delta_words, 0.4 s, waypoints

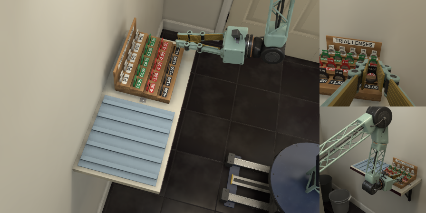R 153 1059 886, -95 20 23, 24 1 97, 22. Base. Camera 1146, 5 87 49, 100 -6 0

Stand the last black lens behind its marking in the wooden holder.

R left 10 down 12 away 8 tipaway 1 tipleft 4 close 10 B500500500
